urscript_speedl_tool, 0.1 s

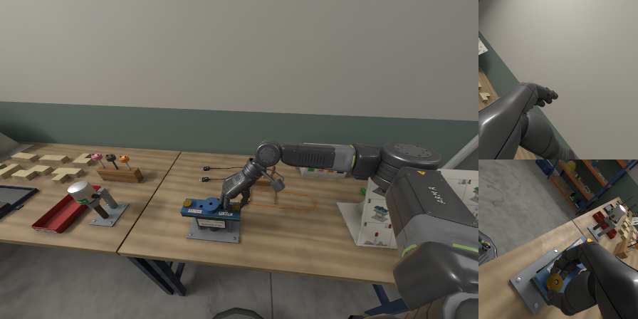R -9 464 323, 1 100 1, -96 1 -30, 21, tips 15 29 124, 24 65 125, 6 64 124, -10 41 58, -21 40 52. L -264 -11 189, 50 8 86, 84 19 -50, 96, tips 15 12 123, 21 -106 124, 4 -106 125, -13 -107 122, -28 -104 102. Base. Head -15 38. Camera 1437, 0 63 78, 100 0 0

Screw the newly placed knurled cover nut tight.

speedl(in_tool([0.001, 0.007, -0.001, 0.00, -0.01, 1.40]), a=5) # right
rq_move(239) # right
set_thumb([0.000, 0.000, 0.000]) # right
set_index([0.000, 0.000, 0.000]) # right
set_middle([0.000, 0.000, 0.000]) # right
set_ring([0.000, 0.000, 0.000]) # right
set_little([-0.006, 0.012, -0.011]) # right
speedl(in_tool([0.000, 0.000, 0.000, 0.00, 0.00, 0.00]), a=5) # left
rq_move(0) # left
set_thumb([0.000, 0.000, 0.000]) # left
set_index([0.000, 0.000, 0.000]) # left
set_middle([0.000, 0.000, 0.000]) # left
set_ring([0.000, 0.000, 0.000]) # left
set_little([0.000, 0.000, 0.000]) # left
set_base([0.000, 0.000, 0.00])
set_head([0.00, 0.00])
